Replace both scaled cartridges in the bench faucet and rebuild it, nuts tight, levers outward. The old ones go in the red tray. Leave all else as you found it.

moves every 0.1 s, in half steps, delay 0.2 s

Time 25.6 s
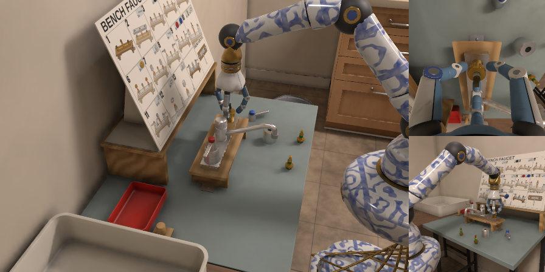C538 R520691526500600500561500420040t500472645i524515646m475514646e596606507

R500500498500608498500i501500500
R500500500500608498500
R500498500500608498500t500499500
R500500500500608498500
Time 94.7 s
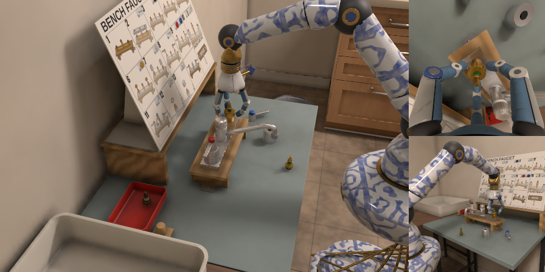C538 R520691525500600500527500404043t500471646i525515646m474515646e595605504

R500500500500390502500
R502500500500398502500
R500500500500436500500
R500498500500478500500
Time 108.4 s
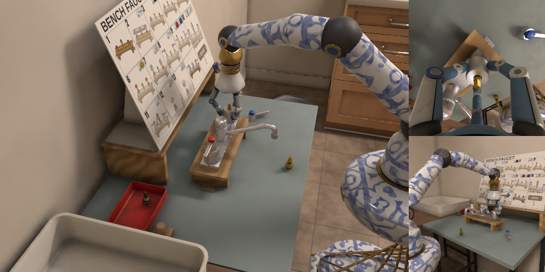C538 R519691525500600500600500494039t500473646i525514646m477514646e581607476

hold
R500502500t500506498i492495497m507496497
Rt500501500i499500500m501500500
Rt500499500i501500500m499500500
Rt500498500i501500500m499501500
R500500500t500498500i502501500m499501500
Rt500497500i502501500m498501500
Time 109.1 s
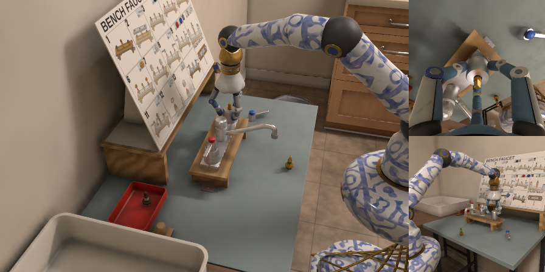C538 R519691525500600500600500494042t500472646i527515646m475515646e581607476

Rt500497500i503502500m497502500
R500492500t500497500i501501500
R500466500500498500500t500497500m497501500
R502444504500496500500
R516442516500492500500
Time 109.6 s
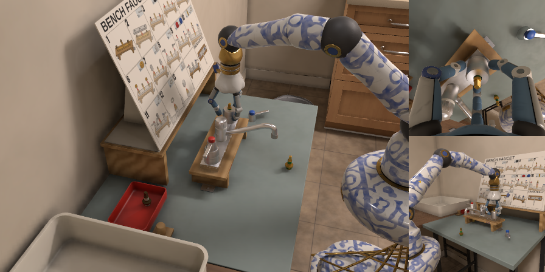C538 R519691525500600500600500494049t500468646i530517646m473517646e581607476

R528454535500488500500t500499500
R544486556500488500500i500501500
R553518569500488500500
R556542573500488500500
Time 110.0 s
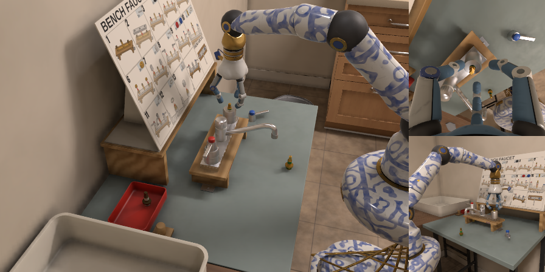C538 R523680529500600500600500499052t500466646i529517646m471517646e584603478

R553558569500488500500
R549568561500488500500
R542574552500488500500
R530568535502490500500
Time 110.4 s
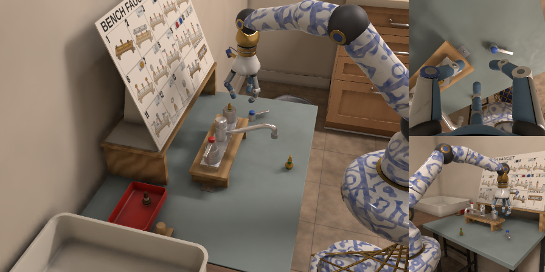C538 R534688544500600500600500508052t500466646i529517646m471517646e586604486

R518556520502492500500
R507530509
R502510504500498500500
hold
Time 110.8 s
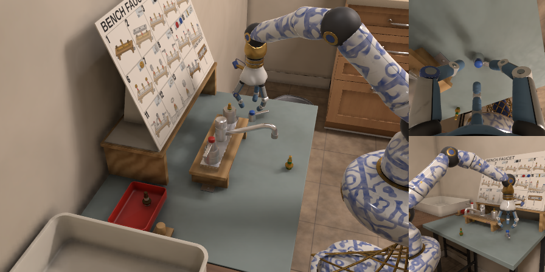C538 R541702552500600500599500516052t500466646i529518646m471517646e585608492

hold
hold
R500520500500496500500
R500542500500492500500
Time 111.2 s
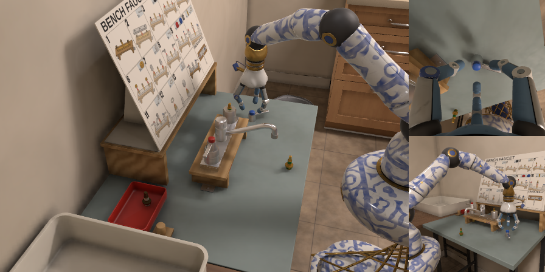C538 R542703553500600500598500517052t500466646i529518646m471517646e584608493

R498546500
R500536500
R502522500
hold
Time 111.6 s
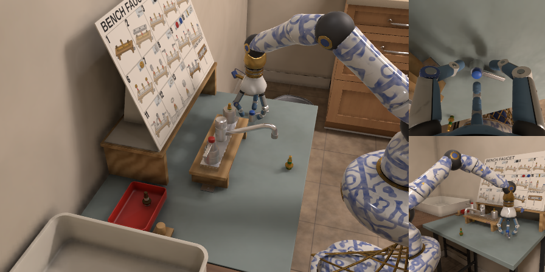C538 R541711553501600500598500521052t500466646i529518646m471517646e583611494

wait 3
R500500500t500504500i497498500m504498500
hold
R500502500t500504500i497498500
Rt500504500i497498500m503498500
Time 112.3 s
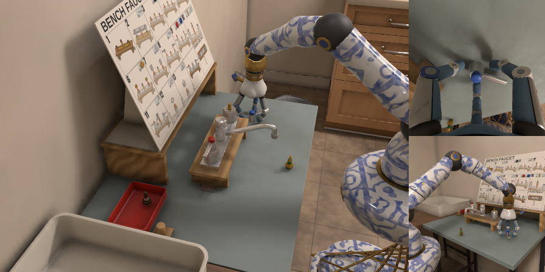C538 R541713553500600500598500521051t500466646i529517646m471517646e582612494

Rt500504500i497498500m503498500
Rt500504500i497498500m503498500
Rt500504500i497498500m503498500
Rt500504500i497498500m503498500
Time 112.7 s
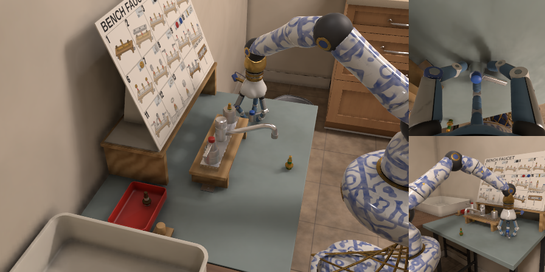C538 R541714553500600500598500521041t500472646i525515646m476514646e582612495

Rt500504500i497498500m503498500
Rt500504500i497498500m503498500
Rt500504500i497498500m503498500
Rt500504500i497498500m503498500
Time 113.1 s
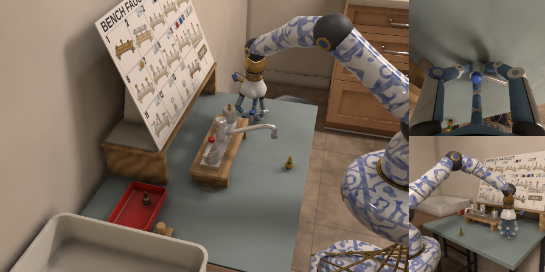C538 R541714553500600500598500521033t500477646i522513646m479512646e582612495

Rt500504500i497498500m504498500
Rt500504500i497498500
Rt500502500i496498500m501499500
R500494500500498500500t500502499i497498499m503498499
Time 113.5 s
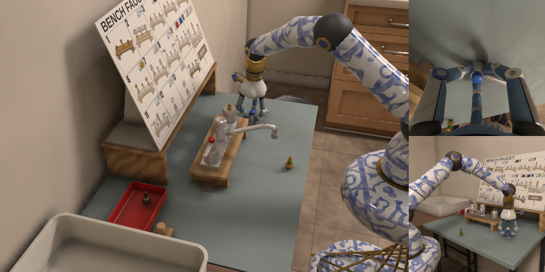C538 R541714553500600500598500521025t500481646i519511646m482510646e582612495

R500472498500488502500t500508496i490494495m510494495
R498446498500478502500t500511495i487492493m514492493
R495424494500472500500
R491410489500470500500i487492493
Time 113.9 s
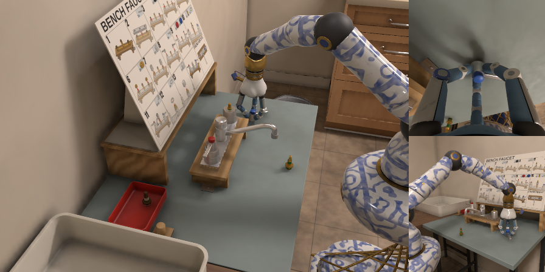C538 R541711553500600500597500524021t500483646i517510647m484509646e583611494

R484404482500468500500t500511495i485491492m513493493
R479406474500468500500t500513494i483490491m515492492
R472414465500468500500t500513493i483489490m516491491
R465420455500468500500
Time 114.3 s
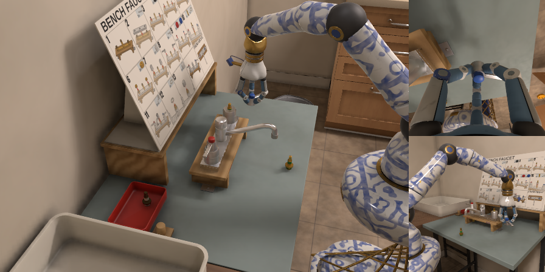C538 R539693550500600500589500545019t500484646i517510646m485508645e588604491

R458432446500468498500
R451444439500468498500
R449462435500470500500
R449480435498470500500
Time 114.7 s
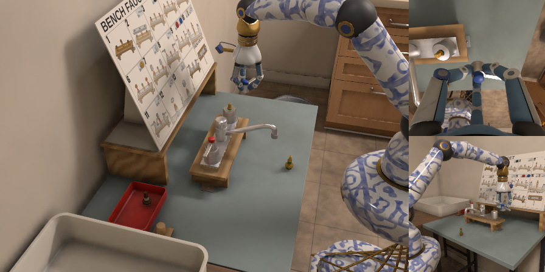C538 R532675541500600500576500565018t500484646i516510646m486508645e591600486

R460502448498468500500
R472518467500470500500
R488514483500482502500
hold
